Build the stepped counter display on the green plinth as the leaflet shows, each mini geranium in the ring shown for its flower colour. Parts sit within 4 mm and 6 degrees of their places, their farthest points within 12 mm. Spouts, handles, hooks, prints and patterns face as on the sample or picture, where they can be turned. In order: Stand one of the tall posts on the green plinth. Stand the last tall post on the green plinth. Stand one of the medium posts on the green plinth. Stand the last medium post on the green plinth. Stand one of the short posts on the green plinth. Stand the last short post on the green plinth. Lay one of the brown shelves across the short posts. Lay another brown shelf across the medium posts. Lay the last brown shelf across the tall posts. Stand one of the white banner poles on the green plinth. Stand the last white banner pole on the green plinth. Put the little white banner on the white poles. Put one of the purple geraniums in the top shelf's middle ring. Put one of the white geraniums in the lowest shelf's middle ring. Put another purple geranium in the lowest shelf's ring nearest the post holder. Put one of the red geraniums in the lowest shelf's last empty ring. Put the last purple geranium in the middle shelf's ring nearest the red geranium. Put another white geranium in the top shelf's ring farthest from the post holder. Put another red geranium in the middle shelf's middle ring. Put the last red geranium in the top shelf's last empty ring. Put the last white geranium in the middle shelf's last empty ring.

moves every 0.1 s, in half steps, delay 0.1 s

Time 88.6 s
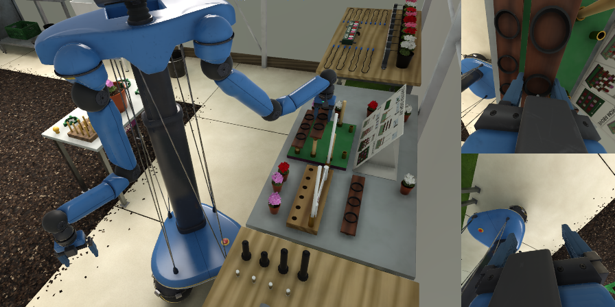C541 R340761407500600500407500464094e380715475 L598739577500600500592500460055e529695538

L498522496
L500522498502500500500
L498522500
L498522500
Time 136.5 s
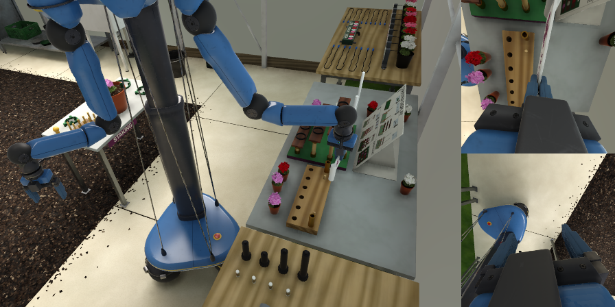C541 R308722451500600500401500489094e364676506 L594716485510598517586500449007e511664500

L549430551500504500500
L549430553
L546430555500502500500
L546430557
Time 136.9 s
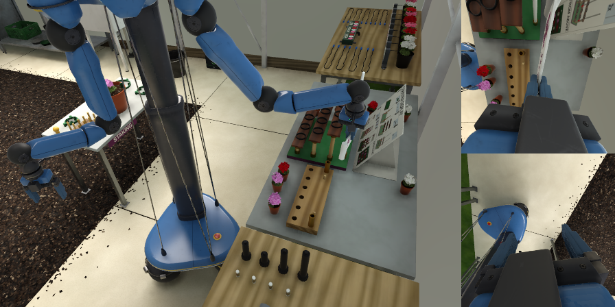C541 R308722451500600500401500489094e364676506 L605700496510598517585500447007e521659503

L544430559
L544432559
L542434561502498498500
L542434565502496498500
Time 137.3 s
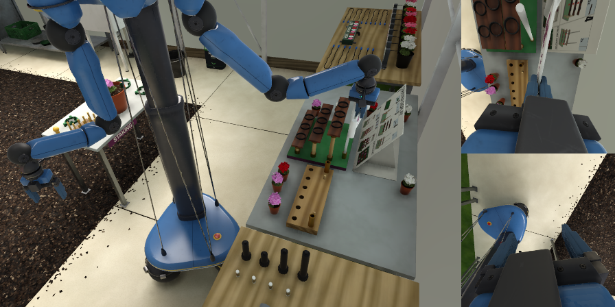C541 R308722451500600500401500489094e364676506 L615684510510598517584500446007e531651508

L540438569500496500500
L535440574500494500500
L531448578502494500500
L527456582502494500500
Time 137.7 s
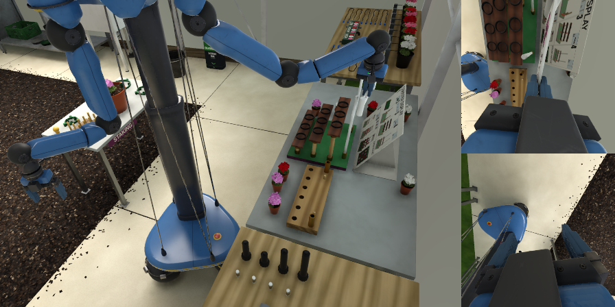C541 R308722451500600500401500489094e364676506 L623670526510598518587500450007e541640514

L518466585500492498500
L510478585500492498500
L506492585500492500500
L505504578500492500500
